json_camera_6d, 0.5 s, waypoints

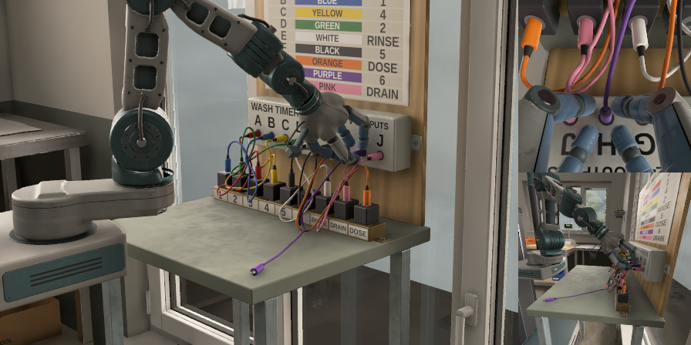R 187 -49 1757, 56 53 64, -14 -70 70, 30, tips 0 -26 158, 23 0 158, 0 23 158, -23 0 158. Base. Camera 523, -2 -97 -23
{"arm": {"position": [0.187, -0.049, 1.757], "rotation": [-0.815, 0.482, 0.322, -0.137, -0.700, 0.700], "gripper": 0.030, "thumb": [0.000, -0.026, 0.158], "index": [0.023, 0.000, 0.158], "middle": [0.000, 0.023, 0.158], "ring": [-0.023, 0.000, 0.158]}, "base": [0.000, 0.000, 0.000]}

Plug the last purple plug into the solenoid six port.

{"arm": {"position": [0.148, -0.056, 1.695], "rotation": [-0.831, 0.153, 0.535, 0.293, -0.697, 0.654], "gripper": 0.028, "thumb": [0.000, -0.024, 0.158], "index": [0.023, 0.000, 0.157], "middle": [0.000, 0.023, 0.157], "ring": [-0.022, 0.000, 0.157]}, "base": [0.000, 0.000, 0.000]}
